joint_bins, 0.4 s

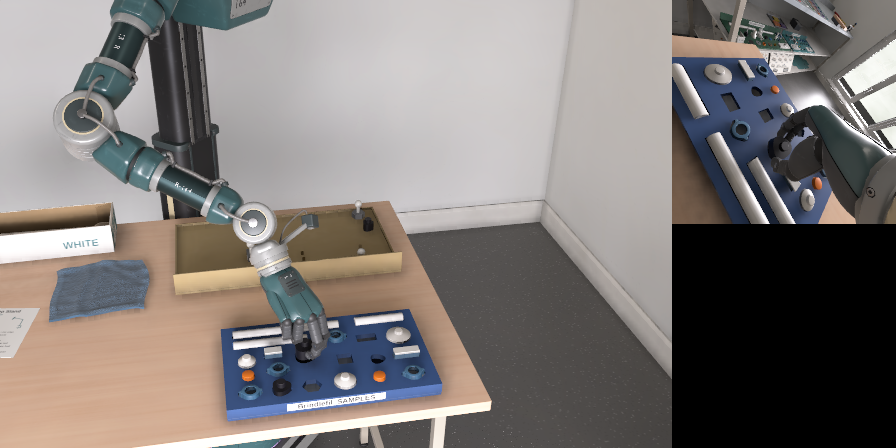R joints 4 52 -33 87 16 -40 57, 478 -370 789, 0 1 -100, 95 -31 0, 32, tips 14 23 124, 24 70 125, 6 70 125, -10 43 56, -22 42 51. Torso joints 841. Base. Camera 1059 -1209 1600, -46 74 -49, 85 52 0

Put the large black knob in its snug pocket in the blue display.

130 128 126 125 130 131 125 45 128 128 128 128 128 128 128 128 128 128 128 128 128 128 128 128 128 128 128
